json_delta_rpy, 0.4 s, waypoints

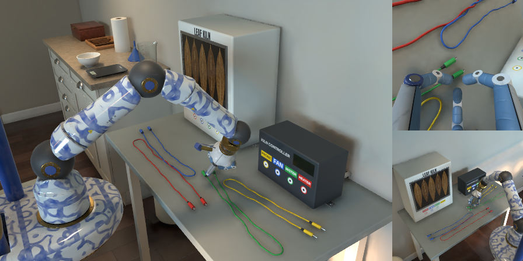R 573 8 39, 2 60 -80, 89 36 29, 22, tips 0 -19 133, 16 9 132, -16 9 132. Base. Camera -9 -946 758, 42 78 -46, 87 -50 -5

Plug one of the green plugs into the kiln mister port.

{"arm": {"position": {"x": 2.8, "y": 10.2, "z": -30.7}, "rotation": {"roll": 0.0, "pitch": 0.0, "yaw": 3.0}, "thumb": {"thumb_x": 0.0, "thumb_y": -0.5, "thumb_z": -0.4}, "index": {"index_x": 0.3, "index_y": 0.1, "index_z": 0.1}, "middle": {"middle_x": -0.3, "middle_y": 0.1, "middle_z": 0.1}}, "base": {"forward": -0.1, "left": -0.1, "turn_left": 0.0}}
